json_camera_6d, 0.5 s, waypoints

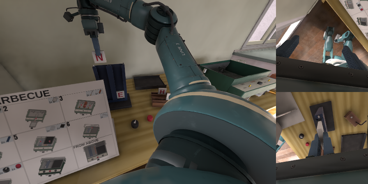R -189 -188 440, 1 81 58, -22 -56 79, 8. L -399 143 -55, -1 81 58, 64 -45 62, 110. Base. Head -50 36. Camera 1193, 0 -81 -59
{"right": {"position": [-0.189, -0.188, 0.440], "rotation": [-0.975, 0.134, -0.179, -0.223, -0.565, 0.794], "gripper": 0.008}, "left": {"position": [-0.399, 0.143, -0.055], "rotation": [-0.767, -0.379, 0.518, 0.641, -0.446, 0.624], "gripper": 0.110}, "base": [0.000, 0.000, 0.000], "head": [-0.873, 0.628]}

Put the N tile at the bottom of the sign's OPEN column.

{"right": {"position": [-0.191, -0.167, 0.452], "rotation": [-0.977, 0.129, -0.172, -0.215, -0.566, 0.796], "gripper": 0.000}, "left": {"position": [-0.399, 0.143, -0.055], "rotation": [-0.767, -0.379, 0.518, 0.641, -0.446, 0.625], "gripper": 0.110}, "base": [0.000, 0.000, 0.000], "head": [-0.871, 0.626]}
